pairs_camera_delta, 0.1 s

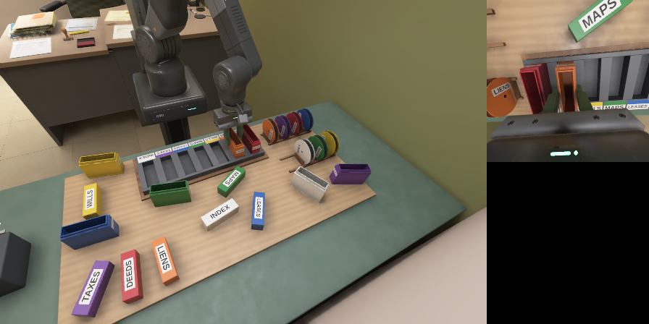R -33 -76 733, -1 66 75, -90 32 -29, 31. Base. Camera 575, 4 -66 -75

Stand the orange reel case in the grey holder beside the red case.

position x=+2 y=+4 z=+3 rotation rx=-0.2 ry=-1.5 rz=+1.1 grip=-3 | base forward=+0 left=+0 turn_left=+0.0
